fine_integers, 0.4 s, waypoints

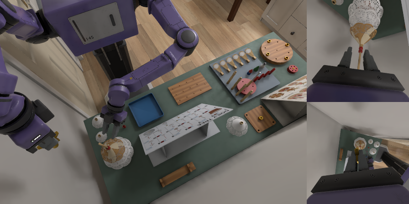R 601 -205 588, 9 -18 -98, -88 -47 0, 10. L 530 -135 252, 46 -54 -71, 76 65 0, 36. Camera 768 14 973, -38 10 -92, 39 92 -6
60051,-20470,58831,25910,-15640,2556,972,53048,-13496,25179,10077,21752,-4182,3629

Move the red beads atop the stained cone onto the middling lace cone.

60081,-20474,58787,25907,-15709,2526,16,56426,-15577,24825,9194,22071,-3831,3629
